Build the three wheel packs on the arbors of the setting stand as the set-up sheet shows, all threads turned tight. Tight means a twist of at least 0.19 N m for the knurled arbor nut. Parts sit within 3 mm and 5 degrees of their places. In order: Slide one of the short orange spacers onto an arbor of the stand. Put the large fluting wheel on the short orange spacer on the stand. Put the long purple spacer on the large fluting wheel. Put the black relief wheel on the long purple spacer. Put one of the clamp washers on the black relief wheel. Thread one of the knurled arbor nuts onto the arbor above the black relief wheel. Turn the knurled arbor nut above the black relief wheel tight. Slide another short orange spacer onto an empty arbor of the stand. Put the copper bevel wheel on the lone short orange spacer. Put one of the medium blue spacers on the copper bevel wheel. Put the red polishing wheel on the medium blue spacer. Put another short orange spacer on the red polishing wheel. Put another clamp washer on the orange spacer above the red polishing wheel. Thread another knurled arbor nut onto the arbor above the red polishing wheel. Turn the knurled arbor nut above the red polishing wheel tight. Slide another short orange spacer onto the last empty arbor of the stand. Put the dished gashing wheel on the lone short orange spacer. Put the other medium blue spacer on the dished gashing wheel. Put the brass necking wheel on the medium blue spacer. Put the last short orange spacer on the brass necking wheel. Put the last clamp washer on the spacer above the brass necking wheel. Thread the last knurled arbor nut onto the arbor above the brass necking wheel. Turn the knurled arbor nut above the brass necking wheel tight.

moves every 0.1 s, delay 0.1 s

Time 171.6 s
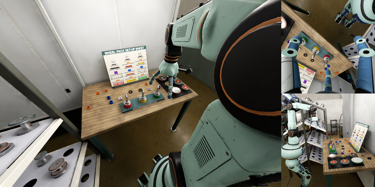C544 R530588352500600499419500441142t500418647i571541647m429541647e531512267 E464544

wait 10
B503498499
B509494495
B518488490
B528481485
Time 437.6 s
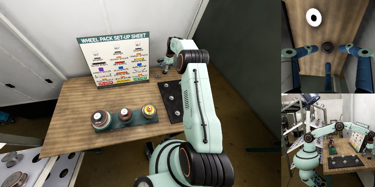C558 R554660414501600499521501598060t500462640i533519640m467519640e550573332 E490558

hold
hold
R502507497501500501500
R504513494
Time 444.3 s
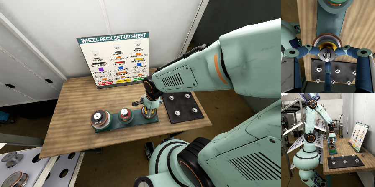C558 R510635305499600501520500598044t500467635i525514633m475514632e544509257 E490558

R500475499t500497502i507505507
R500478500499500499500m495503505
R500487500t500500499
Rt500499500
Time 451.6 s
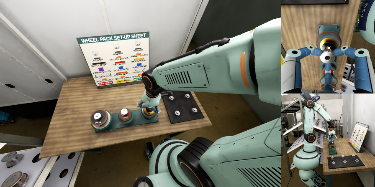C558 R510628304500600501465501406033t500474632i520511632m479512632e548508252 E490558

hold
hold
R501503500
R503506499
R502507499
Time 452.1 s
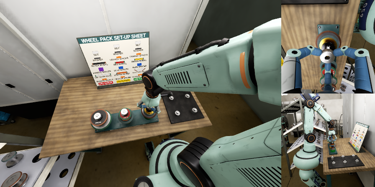C558 R510629304500600501465501406033t500474632i520511632m478512632e548508252 E490558

R501507500
R500506500
R500506500
hold
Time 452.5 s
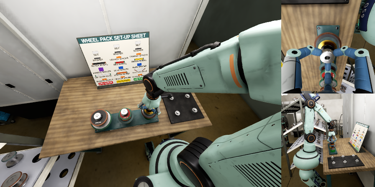C558 R510632304500600501465500406033t500474632i520511632m478512632e546508254 E490558

hold
hold
R500501500500521500500t500506498i493496496m508495496
R499501500500543500500t500512494i486491490m515491490
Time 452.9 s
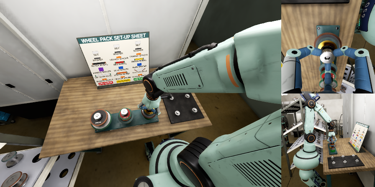C558 R510633304500600501465501406033t500474632i520511632m479512632e546508254 E490558

R499501500499551501500t500518490i478487483m522486483
R499500500499550501500t500518489m522486482
R500500500500550500500i478488483
R500500500500551501500
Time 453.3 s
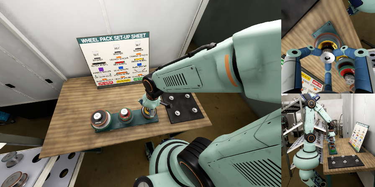C558 R510633304500600500413500451032t500475632i520510631m479512631e546508255 E490558

R500500500500551501500
R500500500499551501500
R500500500499551501500
R500500500500551501500
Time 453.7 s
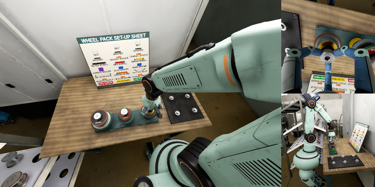C558 R510633304500600500404500527032t500475632i520511631m479512631e546508255 E490558

R500500500500550501500
R500500500500551501500
R500500500500550501500
R500500500500551501500
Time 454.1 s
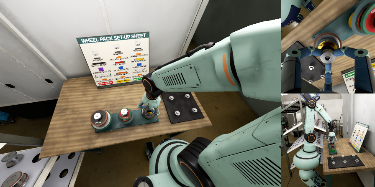C558 R510633304500600500450500587032t500475632i520511632m479512631e545508255 E490558

R500500500500551501500
R500500499500552501500
R500500499500551501500
R500500499500551501500
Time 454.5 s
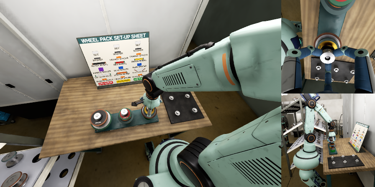C558 R510633304500600500526500597032t500475632i520511632m479512631e545508255 E490558

R500500499500551500500
R500500499500551500500
R500500499500551501500
R500500499500551501500
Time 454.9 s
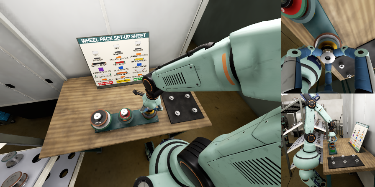C558 R510633304500600500586500551032t500475632i520511632m480513631e545508255 E490558

R500500499500550500500i477487482m521484482
R500500499500551500500
R500500499500551500500
R500500499500548500500
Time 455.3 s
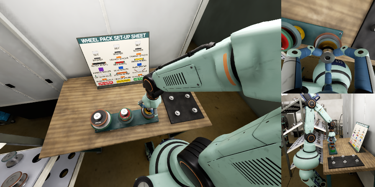C558 R511633304500600500597500476032t500475632i520511632m479512631e545508255 E490558

R500500499500529500500
R500500499501510500500
hold
R499500499500500500500
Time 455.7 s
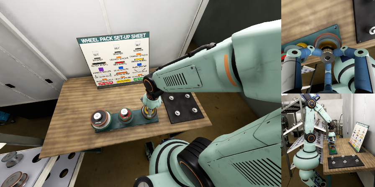C558 R511633304500600501577500436032t500475632i520511632m479512631e546508255 E490558

hold
R500501500t500514492i482490488m517488488
R500501500500499500500t500505498i493496497m506495497
R500501499500497500500t500499500i501500500m499500500
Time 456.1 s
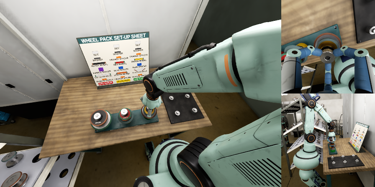C558 R511633304500600501576501435032t500475632i520511632m479512631e546508255 E490558

R499501499500496500500t500497500i503501500m498501500
R499501500500492500500t500495500i504502500m496502500
R500501500500474499500m497502500
R500500500500456499500t500498500
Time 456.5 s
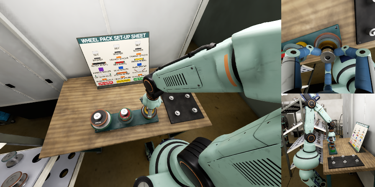C558 R510633304500600500581501441038t500471632i523512632m477513632e546508255 E490558

R500500500500447500500i502502500
R500500500501446500500m499501501
R500500500501447500500t500501500
R500500500500446500500
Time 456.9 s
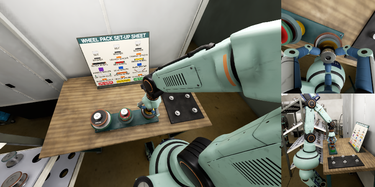C558 R510633304500600501599500511043t500469632i525514632m475514632e546508255 E490558

R500500500500445499500
R500500500500447499500
R500500500500447500500
R500500500500446500500
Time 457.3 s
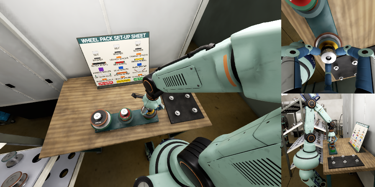C558 R510633304500600500560500580043t500470632i526514632m475515632e546508255 E490558

R500500500501445499500
R500500500501446499500
R500500500500447500500
R500500500500447500500
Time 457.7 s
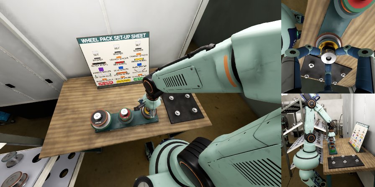C558 R510633304500600501481499598043t500470632i526514632m475515633e546508255 E490558

R500500500500446499500
R500500500500446499500
R499500501500445499500
R500500500500445500500
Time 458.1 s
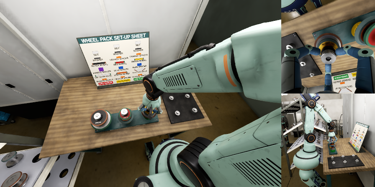C558 R510633304500600500416500554043t500470632i526514632m475515633e546508255 E490558

R500500500500446500500
R500500500501446499500
R500500500501446499500
R500500500500447500500
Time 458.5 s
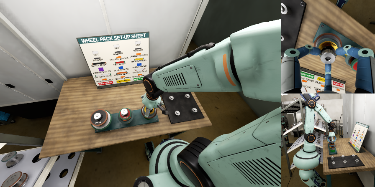C558 R510633304500600500404500474043t500470632i526514632m475515633e545508255 E490558

R500500500500446500500
R500500500501446499500
R500499500501446499500
R500500500500447500500
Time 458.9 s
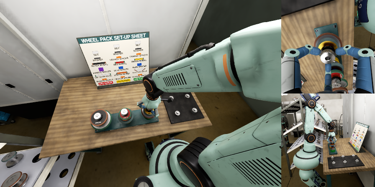C558 R510633304500600501454500411043t500470632i526514632m475515633e545508255 E490558

R500500500500447500500
R500500500501449499500
R500500500501469500500
R500500500500489500500
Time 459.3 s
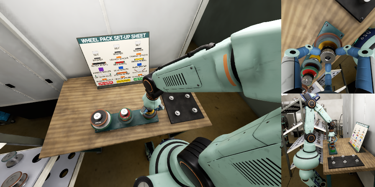C558 R510633304500600501531501405043t500470632i526514632m475515633e546508255 E490558

hold
hold
Rt500506500i496498500m504497500
hold
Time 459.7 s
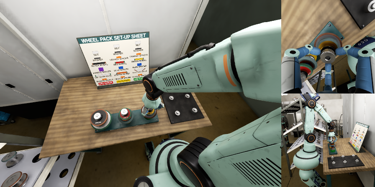C558 R510633304500600501541501409043t500471632i526514632m475515633e546508255 E490558

Rt500505500m504497500
Rt500498500i496498500m504498500
Rt500502498i496498498m505498497
Rt500510494i487492492m514492491
Rt500517490i479488484m521488483
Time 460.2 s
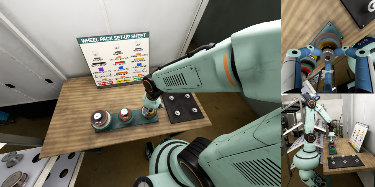C558 R510633304500600501540501409034t500474632i522512632m479512632e546508255 E490558

Rt500518489i477487482m523487481
R500499500500513500500t500517490m523487482
R500499500500535501500
R500499500500549501500
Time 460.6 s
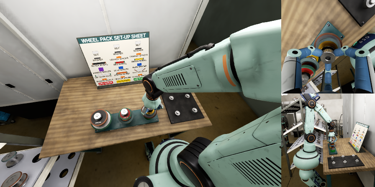C558 R510633304500600501526501403032t500476631i521512631m480512632e546508255 E490558

R500499500499554500500
R500499500499554501500
R500499499499555501500
R500499499499555501500
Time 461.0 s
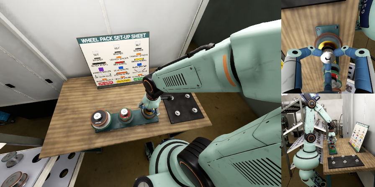C558 R510633304500600501448501415032t500476631i521512631m480512632e546508255 E490558

R500500499499555500500
R500500499500554500500
R500499499500555501500
R500499499500555501500
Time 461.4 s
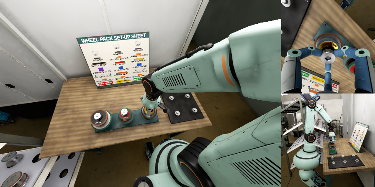C558 R510633304501600501402501482032t500476631i521512631m479512632e545508255 E490558

R500500499499555501500
R500500499499555501500
R500499499500555501500
R500499499500554501500
